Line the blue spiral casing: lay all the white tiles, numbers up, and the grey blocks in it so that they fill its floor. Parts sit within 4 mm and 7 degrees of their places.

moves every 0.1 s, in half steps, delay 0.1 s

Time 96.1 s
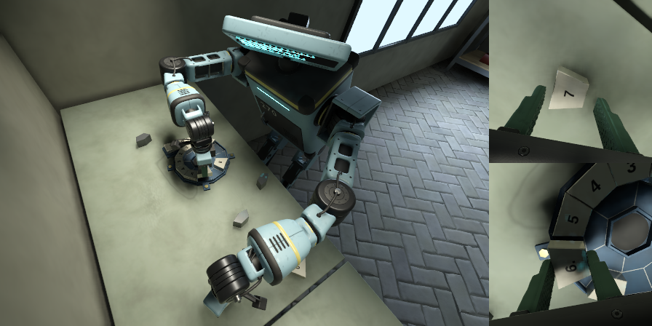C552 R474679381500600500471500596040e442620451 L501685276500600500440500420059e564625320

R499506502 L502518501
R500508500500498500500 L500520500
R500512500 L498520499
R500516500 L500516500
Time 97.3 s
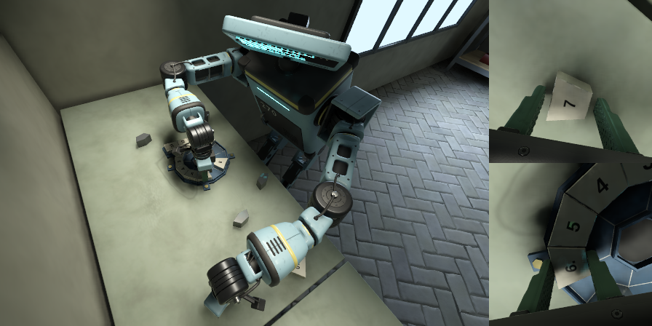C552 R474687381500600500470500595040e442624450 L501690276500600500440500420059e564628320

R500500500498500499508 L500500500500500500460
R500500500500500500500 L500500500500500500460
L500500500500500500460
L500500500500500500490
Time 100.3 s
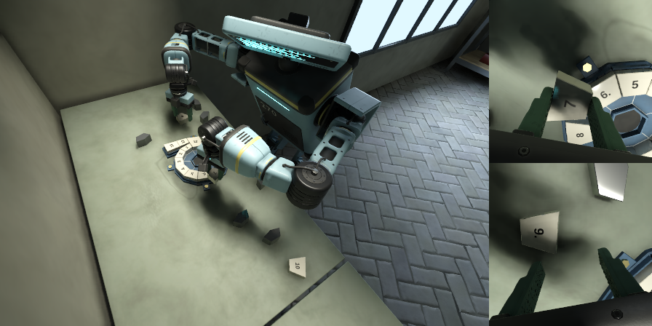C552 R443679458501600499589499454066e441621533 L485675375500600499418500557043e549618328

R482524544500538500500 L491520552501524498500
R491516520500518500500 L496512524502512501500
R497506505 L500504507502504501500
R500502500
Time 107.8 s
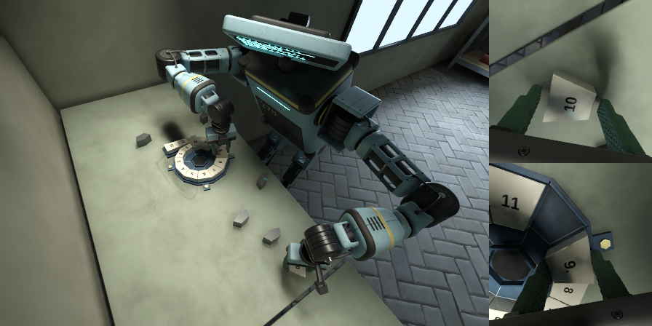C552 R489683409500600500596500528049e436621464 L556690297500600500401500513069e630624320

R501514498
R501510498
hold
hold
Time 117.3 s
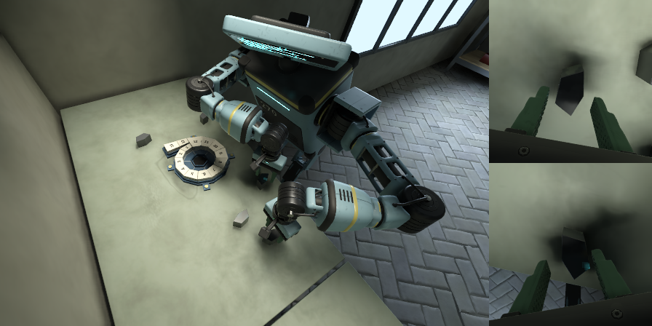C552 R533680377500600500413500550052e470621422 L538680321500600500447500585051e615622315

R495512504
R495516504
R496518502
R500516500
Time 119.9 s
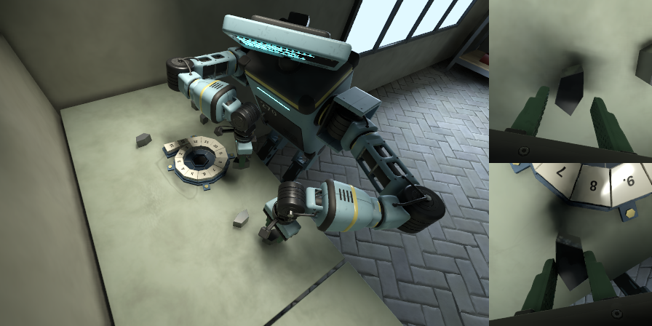C552 R505670388500600500506500600034e448613443 L538680321500600500447500585051e615622315

R421498531500590500500
R423498532502592501500
R424500530502592501500e468488565
R424500530500590500500
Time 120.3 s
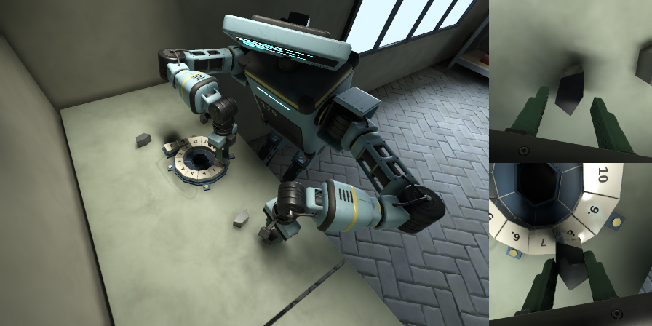C552 R490670394500600500563500578034e441613454 L538680321500600500447500585051e615622315

R423498532500592500500
R424500530500592500500
R424502530500590500500
R426506530500588500500
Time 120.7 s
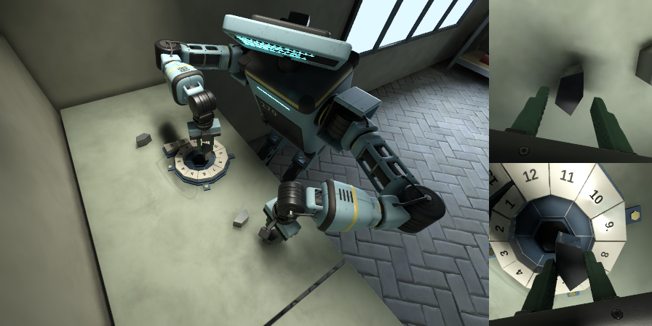C552 R473670401500600500598500519034e435612468 L538680321500600500447500585051e615621315

R436514527500578500500e489502548
R449520521500562500500e494502534
R468516512500538500500
R482508505500518500500
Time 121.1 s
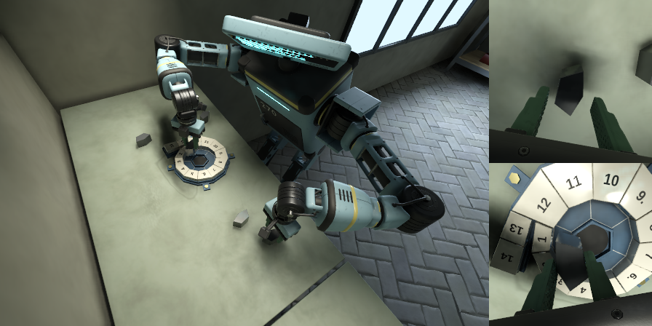C552 R458674407500600500591500458034e432613480 L538680321500600500447500585051e615622315

R493504503
R499500502500502500500
hold
hold
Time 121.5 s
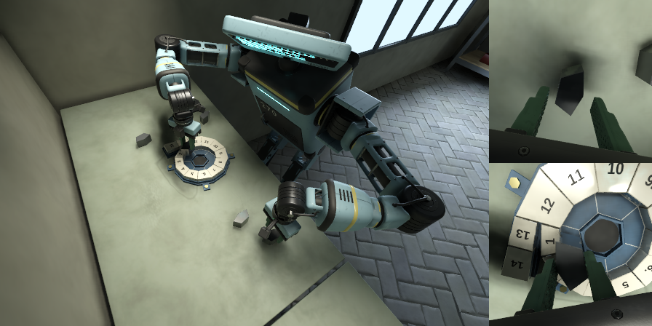C552 R456675408500600500588500453034e432614481 L538680321500600500447500585051e615622315

R502504497500498500500 L500502500
R502510497 L500506500
R501514498500498500500 L498512499
R501516498 L498518499
R500516500 L500520500
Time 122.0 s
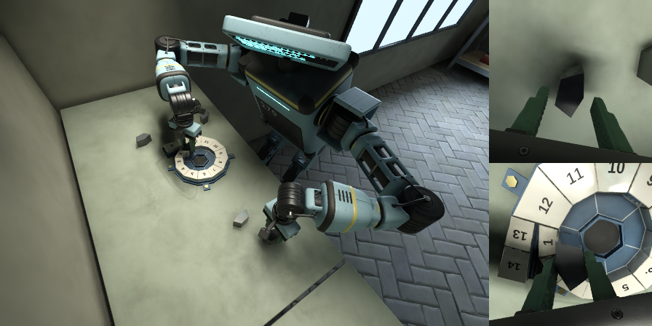C552 R456677407500600500589500454034e432615480 L538682320500600500447500585051e615622315

R499516502 L500518500
R501516503500502500500 L500514500
R502518501 L500508500
R500514500 L500504500
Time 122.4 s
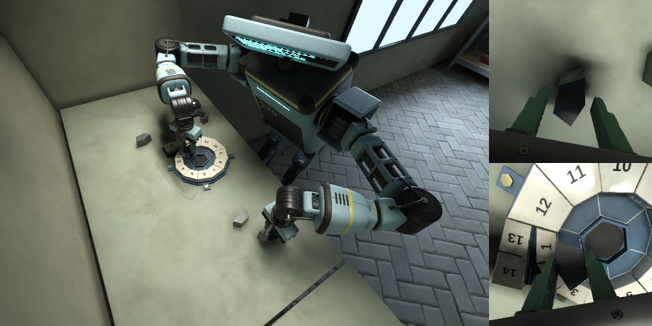C552 R457681408500600500589500454034e432618480 L538686320500600500447500585051e615624315

R500510500
R500504500
hold
R500502500500500500510 L500500500500500500460
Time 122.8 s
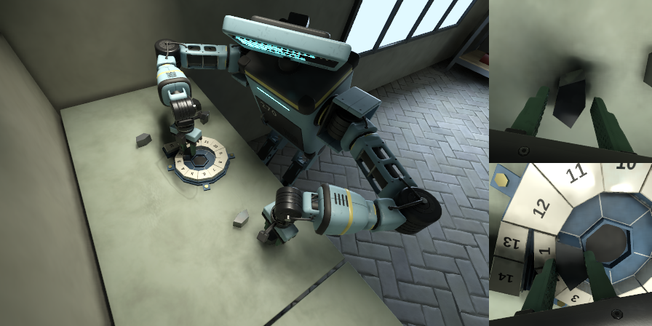C552 R456683407500600500589500454034e432618480 L538686320500600500447500585051e615624315

R500502500500500500509 L500500500500500500460
L500500500500500500460
L500500500500500500462
hold
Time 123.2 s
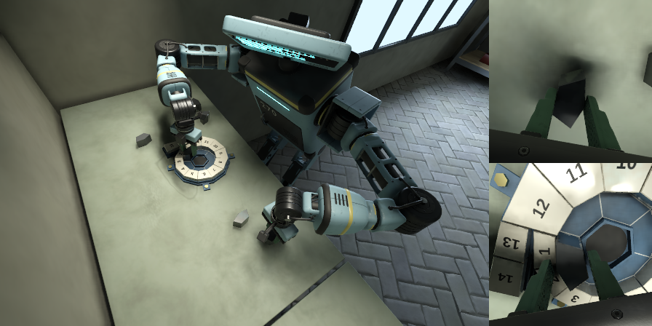C552 R456683407500600500589500454043e432618480 L538686320500600500447500585034e615624315

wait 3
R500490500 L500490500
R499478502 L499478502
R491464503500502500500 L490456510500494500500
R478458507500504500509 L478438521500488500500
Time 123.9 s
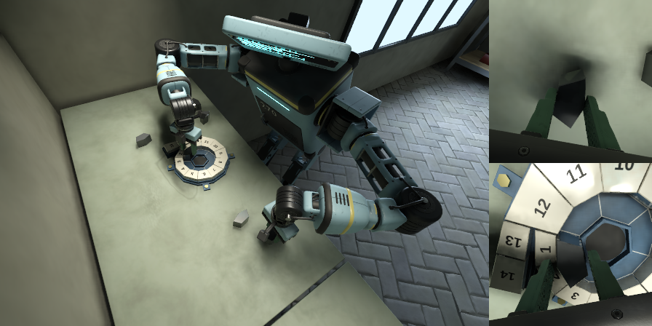C552 R456680408500600500589500454043e432616481 L538683321500600500447500585034e614622315

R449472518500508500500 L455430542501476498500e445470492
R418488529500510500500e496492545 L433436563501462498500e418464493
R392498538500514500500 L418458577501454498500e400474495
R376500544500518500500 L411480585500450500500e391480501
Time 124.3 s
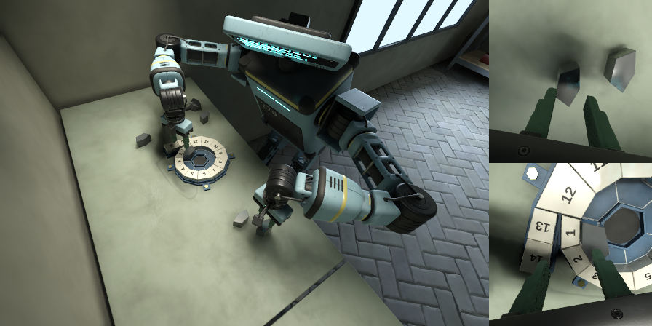C552 R446675411500600500586500449052e432615487 L528670329500600500432500574031e604617314

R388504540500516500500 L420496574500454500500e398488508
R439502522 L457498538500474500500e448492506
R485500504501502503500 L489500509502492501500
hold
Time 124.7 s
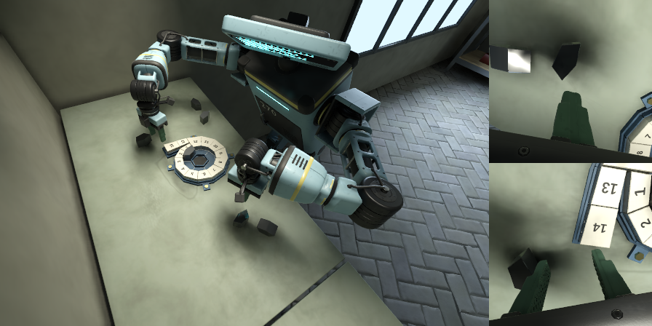C552 R424676419501600500580499440052e431616495 L512668344500600499413501550000e584614315

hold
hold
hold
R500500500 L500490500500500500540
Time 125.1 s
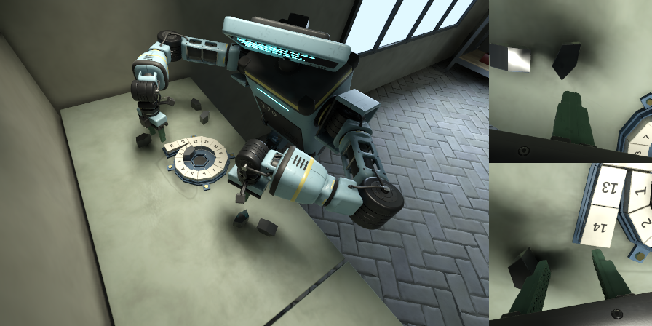C552 R424675419500600500580500440052e431616495 L512667343500600500413500550000e584614315

L500478500500500500540
L500462500500500500540
L503454499503500499540
L509472494508500496540
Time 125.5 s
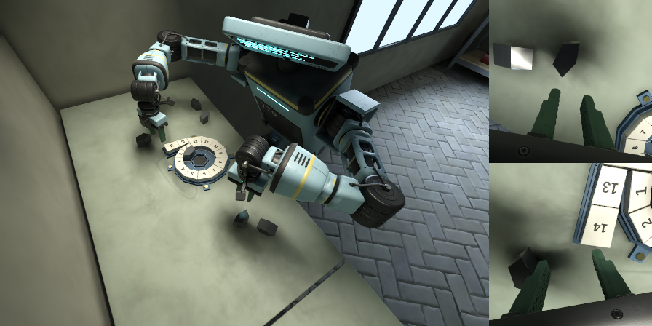C552 R424675419500600500580500440052e431616495 L512663343500600500413500550033e584612315

L517498485516500491533
L528520473528498483500
L536534464539498478500
L545542458547498474500e523536494
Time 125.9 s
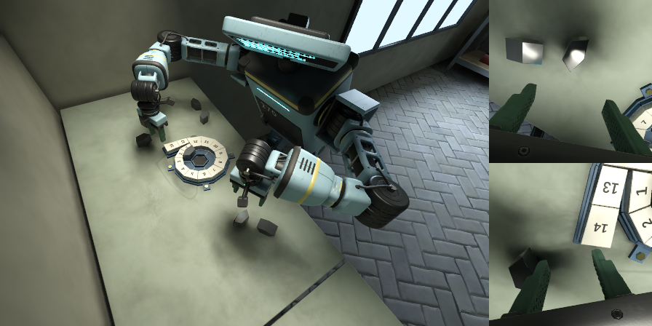C552 R424675419500600500580500440052e431616495 L517662339509598517413500549081e588616314

L552544453554496471500e512536496
L548540455550496473500
L541536460543498476500
L532532471532500481500
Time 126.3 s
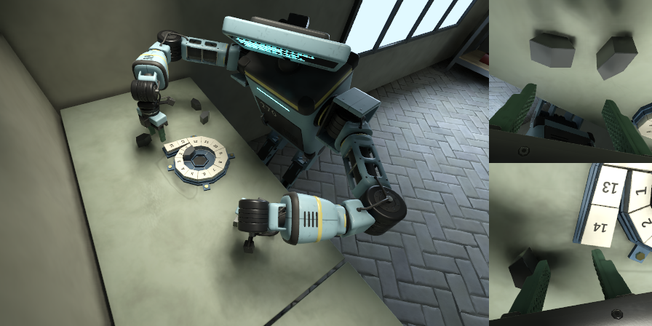C552 R424675419499600500580500440052e431616495 L527670331525584549411499546081e590622313

L518528481520500489500
L508536491509500494500
L502548497
L501542498
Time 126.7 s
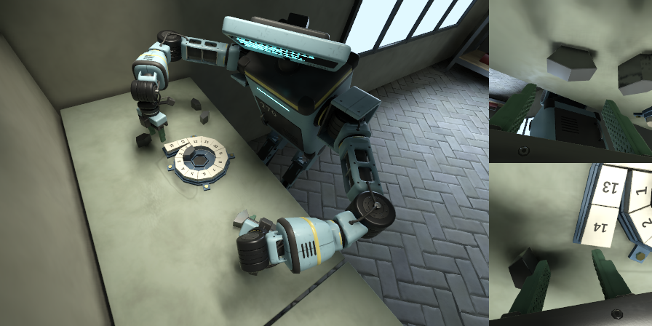C552 R424675419500600500580500440052e431616495 L532677326532571563411500546081e588629314

L500528500500498500500
L500514500
hold
hold
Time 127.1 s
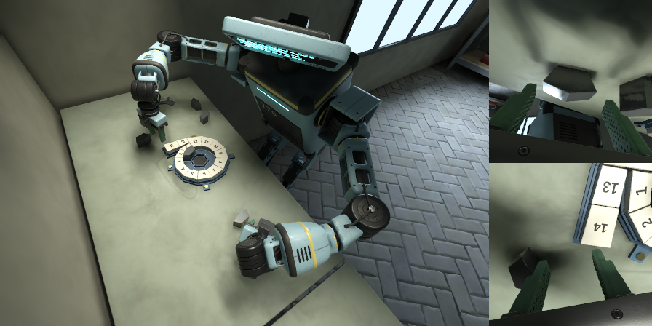C552 R424675419500600500580500440052e431616495 L532684326532570563411500545081e587632314

L499502502
L501504503
L504510505
L507514507498500499500e506498499
L508516510e506498499
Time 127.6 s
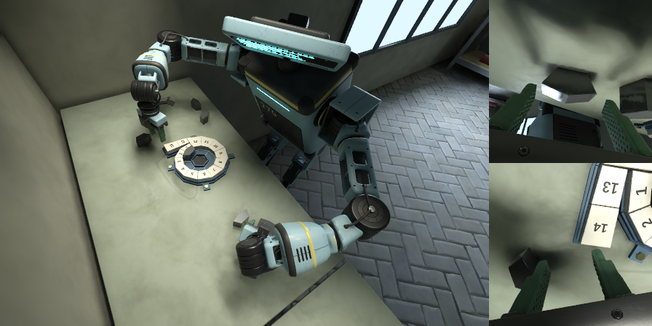C552 R424675419500600500580500440052e431616495 L533685327532571563411500545081e588632314

L508516510
L508518510498498499500
L509518508
L505512506
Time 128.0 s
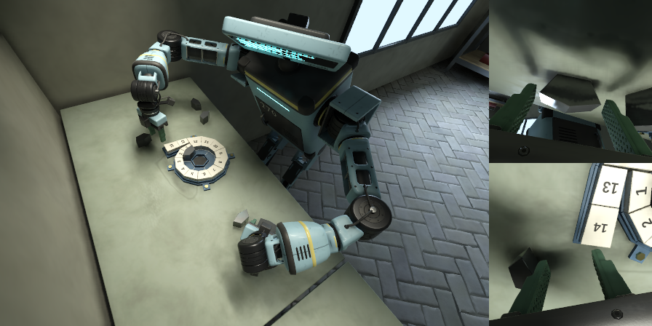C552 R424675419500600500580500440052e431616495 L534689329532571562411501545081e589633314

L502506504500500500460
L501502503500500500460
L500500500500500500460
L500500500500500500460
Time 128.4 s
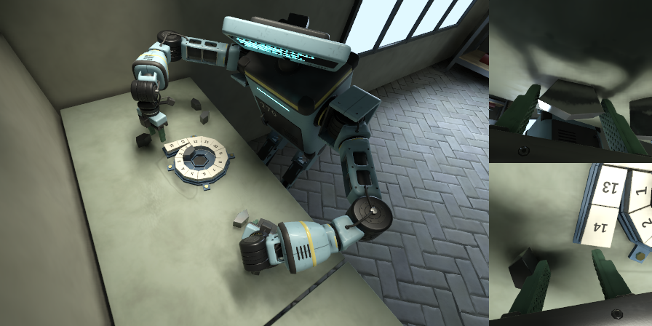C552 R424675419500600500580500440052e431616495 L535691330532571562410502544066e590633314

L500498500500500500490
L500498500500500500490
L500494500500500500490
L500484500
L500476500
